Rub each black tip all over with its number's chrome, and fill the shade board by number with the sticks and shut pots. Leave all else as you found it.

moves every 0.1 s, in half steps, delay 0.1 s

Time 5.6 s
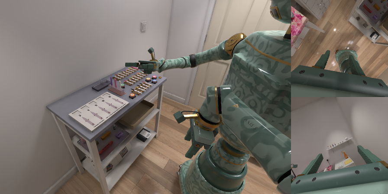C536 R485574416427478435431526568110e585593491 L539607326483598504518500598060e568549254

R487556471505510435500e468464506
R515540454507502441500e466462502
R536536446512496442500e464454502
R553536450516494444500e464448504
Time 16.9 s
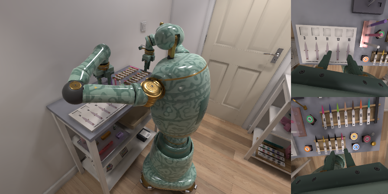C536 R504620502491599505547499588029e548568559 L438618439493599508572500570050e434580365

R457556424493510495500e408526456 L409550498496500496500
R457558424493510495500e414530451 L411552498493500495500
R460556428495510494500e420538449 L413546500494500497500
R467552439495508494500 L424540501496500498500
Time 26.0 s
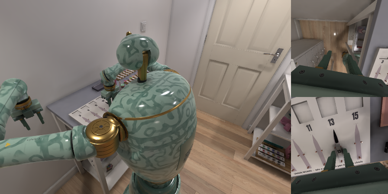C536 R449649432500600500557500582024e491589490 L366637374500600500571500570050e391593306

R522450520500502500500
R539456540500502500526e554478528
R557470560500504500500
R568484569500504500500
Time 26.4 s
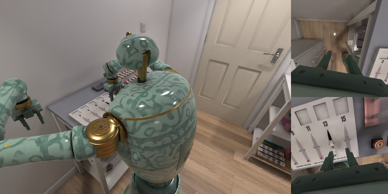C536 R455640438500600500558500582050e498583493 L366637374500600500571500570050e391593306

R571488572500504500500
R571486572
R571486572500504498500
R564492567
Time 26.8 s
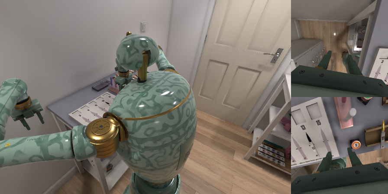C536 R470637453499600500560501580050e521583502 L366637374500600500571500570050e391593306

R552502552502502498500
R534508532502502498500
R514504515
hold
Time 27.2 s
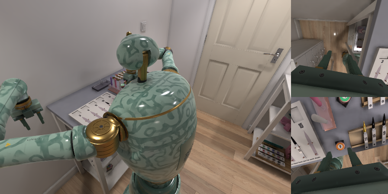C536 R480637463500600500562500579050e539586503 L366637374500600500571500570050e391593306

hold
hold
R502528500500500500497
R502554500500500500497
R502556500
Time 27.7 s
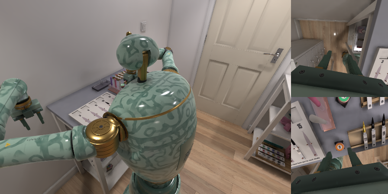C536 R480639463500600500562500579047e540587503 L366637374500600500571500570050e391592306

R502548500
R502540498
R500534500
R500520500
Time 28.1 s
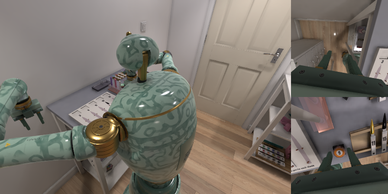C536 R480650463500600500562500579047e539593504 L366637374500600500571500570050e391593306

hold
hold
R502498500500500502475
hold
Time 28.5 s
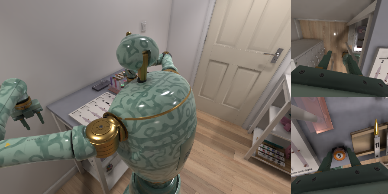C536 R480653463500600500562500579047e539594504 L366637374500600500571500570050e391593306

R500500500500500500500
hold
hold
hold
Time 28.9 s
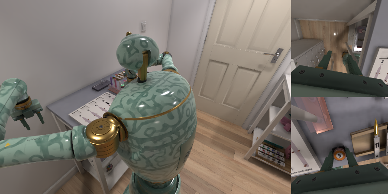C536 R480653463500600500562500579037e539594504 L366637374500600500571500570050e391593306

R502474498
R500446498
R495428494
R485428490
R455452475500498498500
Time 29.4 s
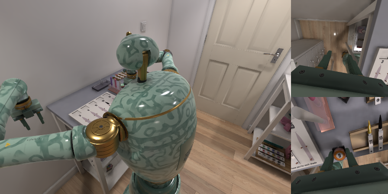C536 R479643463499600500562500579037e539589504 L366637374500600500571500570050e391593306

R425476458
R410492452500498500500e385486483
R406498448500498502500e387498477
R407502448
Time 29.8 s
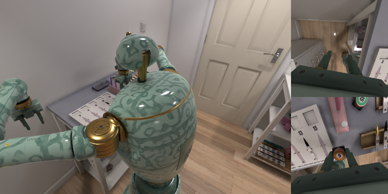C536 R465637455501600500561499579037e520583502 L366637374500600500571500570050e391592306

R407502448500498502500
R407502448
R407502448500498502500
R408502450498496502500
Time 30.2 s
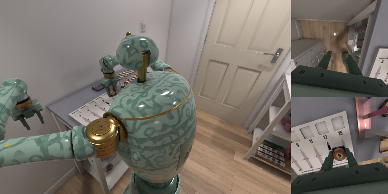C536 R445637444501600501560499580037e498582493 L366637374500600500571500570050e391593306

R408502450
R408502450500498504500e426514436
R410504450500498504500e430518432
R410508452
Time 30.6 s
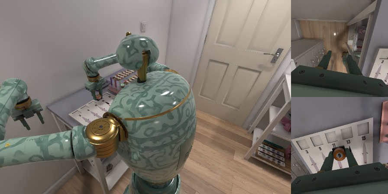C536 R425637434501600500558499581037e480583480 L366637374500600500571500570050e391593306

R419516457500498502500
R444534470
R472546485
R492534497
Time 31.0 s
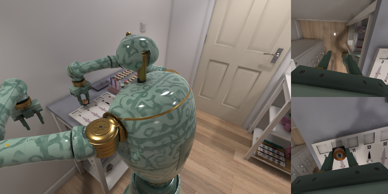C536 R409641424501600500557499582037e468587465 L366637374500600500571500570050e391593306

hold
hold
R500500500
hold
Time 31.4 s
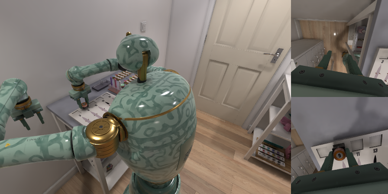C536 R408646424500600500557500582037e467590465 L366637374500600500571500570050e391593306

hold
R500506502
R498514504
R498516504
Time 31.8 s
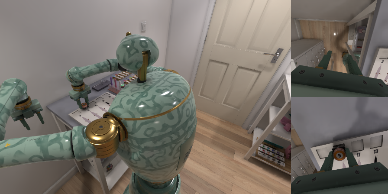C536 R407647424500600500557500582037e467591464 L366637374500600500571500570050e391593306

R500512502
R502510500
R502510500
hold
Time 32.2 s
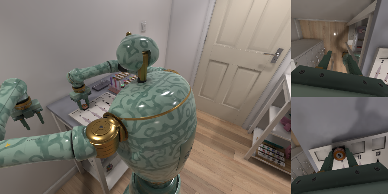C536 R407650425500600500557500582037e467593465 L366637374500600500571500570050e391593306

hold
R500502500500500500510
hold
hold
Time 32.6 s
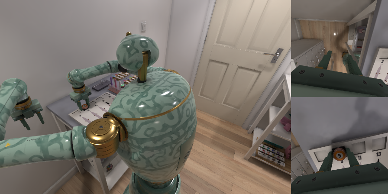C536 R407650425500600500557500582047e467593465 L366637374500600500571500570050e391593306

hold
R502496500
R502474500
R504450500
R524448497
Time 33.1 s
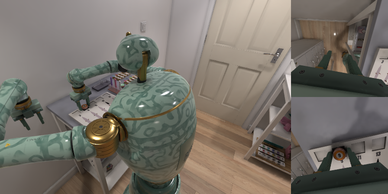C536 R407648425500600500557500582047e467592465 L366637374500600500571500570050e391593306

R550460498500500500480
R574482510
R587498524
R590504544e563502573
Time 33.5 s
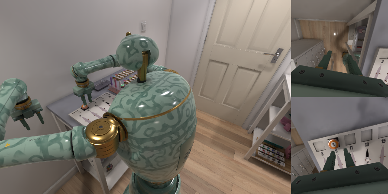C536 R416640425499600500557500582027e472585471 L366637374500600500571500570050e391593306

R583502561e571504572
R582500569e576506570
R581500571e582506565
R578500570
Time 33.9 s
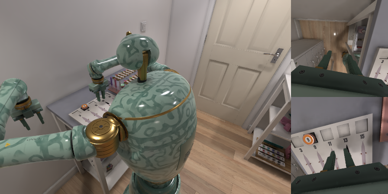C536 R434640437499600500557500582027e487585487 L366637374500600500571500570050e391593306

R578498568
R580500569
R580500569
R578500570
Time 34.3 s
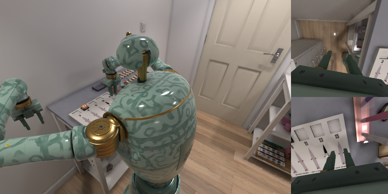C536 R451640452499600500557500582027e507586498 L366637374500600500571500570050e391593306

R580500569
R580500569
R578500570
R579500572
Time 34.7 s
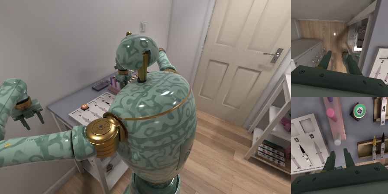C536 R468640467499600500557500582027e530588504 L366637374500600500571500570050e391593306

R581500571
R580500569
R580500569500500500500
R578500570
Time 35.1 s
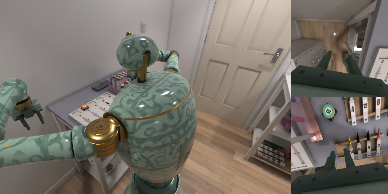C536 R485640482500600500557500582027e554592502 L366637374500600500571500570050e391593306

R576502568
R563508555
R547514543
R527510523
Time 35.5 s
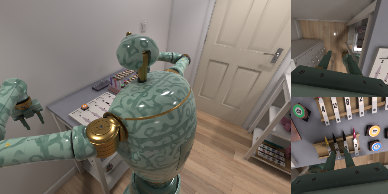C536 R500641496499600499557501582027e572595495 L366637374500600500571500570050e391593306

hold
hold
hold
R502522498500498500497
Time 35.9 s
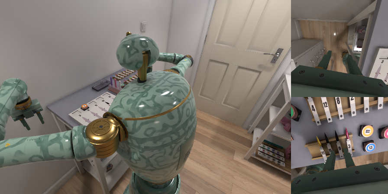C536 R504643499500600500557500582027e575596493 L366637374500600500571500570050e391593306

R504542498500498500497
R504540498
R502528498
R502514498
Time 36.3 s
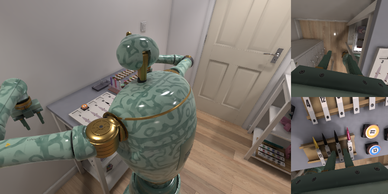C536 R504649498500600500556500583024e576596493 L366637374500600500571500570050e391593306

hold
hold
R500500500500500500476
hold
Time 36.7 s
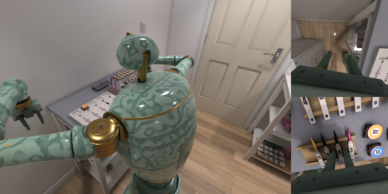C536 R504651498500600500556500583024e576596493 L366637374500600500571500570050e391593306

hold
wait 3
R502484500
R502468496
R500452484
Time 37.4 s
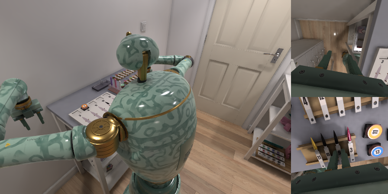C536 R504650498500600500556500583012e576596493 L366637374500600500571500570050e391593306

R496446468
R489464439
R476490414
R457502410
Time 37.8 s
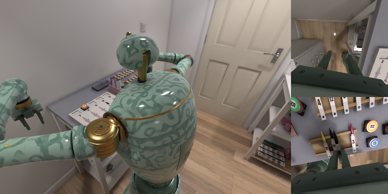C536 R503641491500600500556500583012e575595493 L366637374500600500571500570050e391593306

R440502416
R433502421e400484538
R433500423
R431498421500502500500
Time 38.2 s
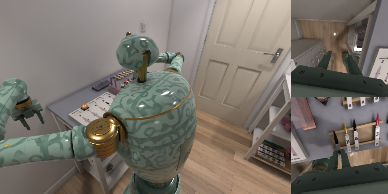C536 R491641473500600500556500583012e558593501 L366637374500600500571500570050e391593306

R428500420
R429500422
R431500421
R431500421
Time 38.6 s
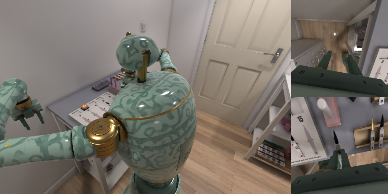C536 R476641456501600501557499582012e530589504 L366637374500600500571500570050e391593306

R431500421
R429500422
R429500422
R431498421e401496445
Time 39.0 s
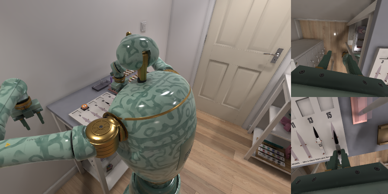C536 R462641440501600501557499582012e505585497 L366637374500600500571500570050e391593306

R431498423e411500442
R431500423e416500435
R431502421e422500430
R429502422e427504426
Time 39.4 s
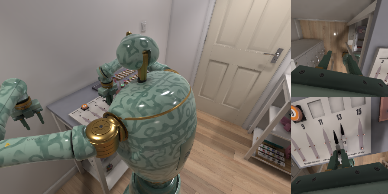C536 R447641423501600501557499582012e485584484 L366637374500600500571500570050e391592306

R433506427e437508429
R454524449e458522450
R475540473
R489530491
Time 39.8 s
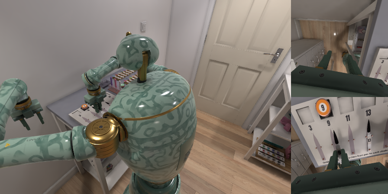C536 R434643408501600500557499582012e471585470 L366637374500600500571500570050e391593306

hold
hold
hold
R500504500
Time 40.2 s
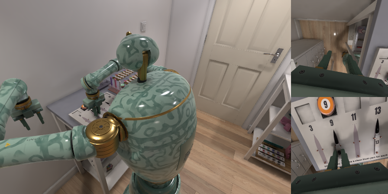C536 R432647407500600500557500582012e470588469 L366637374500600500571500570050e391592306

R498510498
R500514498
R502516498
R502510500
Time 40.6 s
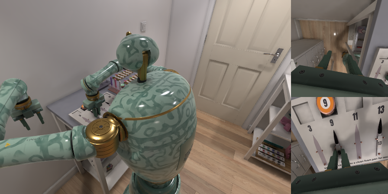C536 R432650407500600500557500582012e470590469 L366637374500600500571500570050e391593306

hold
hold
R500504500500500500512
hold
hold
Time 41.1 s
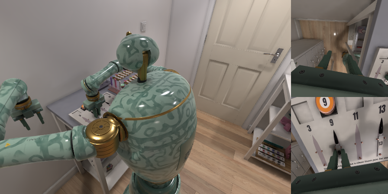C536 R432650407500600500557500582016e470590468 L366637374500600500571500570050e391593306

R502504502
R502494502
R502476502
R509458509
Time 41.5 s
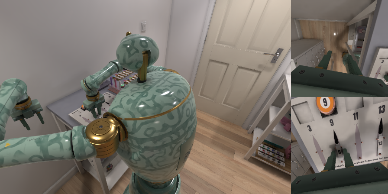C536 R432649407500600500557500582024e470590468 L366637374500600500571500570050e391593306

R523450526
R540460548500500500526e540476548
R558480570e558492568
R568492583500498498500e573500578
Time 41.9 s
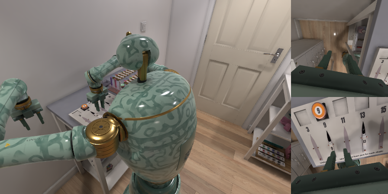C536 R438641415499600500557500582041e475584474 L366637374500600500571500570050e391593306

R570494585e581500573
R570494585e591502570
R572494586e598502563
R572496586e605508558
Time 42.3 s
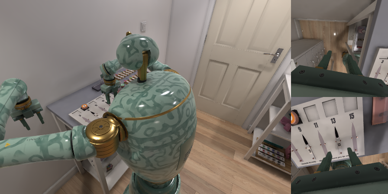C536 R453639433499600500556501583050e492584490 L366637374500600500571500570050e391592306

R570496585500498500500
R570496585
R570496585
R570496585
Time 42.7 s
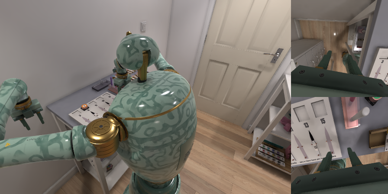C536 R468639451499600499555501583050e517586501 L366637374500600500571500570050e391592306

R572496586502498498500
R572494586
R570494587
R570496587
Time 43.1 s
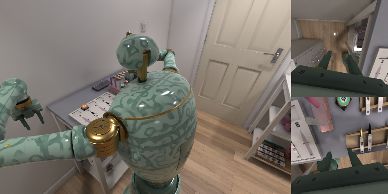C536 R483638469499600500554501584050e544589503 L366637374500600500571500570050e391592306

R571496589
R570496587500498500500
R570496587
R570496587
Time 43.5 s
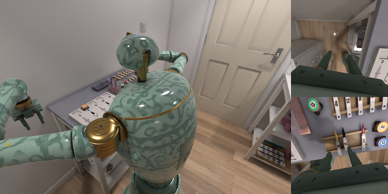C536 R498637488499600499554501584050e567593497 L366637374500600500571500570050e391592306

R570494587
R571494589
R573496588502498500500
R565502577
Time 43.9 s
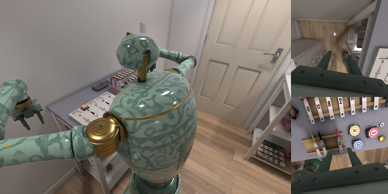C536 R512636506499600499554501584050e580595490 L366637374500600500571500570050e391592306

R551508563e520508486
R535510542e509510493
R516506520
hold
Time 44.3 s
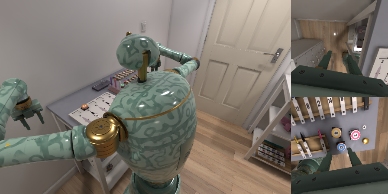C536 R522637518499600499553501585050e585597486 L366637374500600500571500570050e391593306

hold
hold
R504526500502500500497
R508552499500500500497
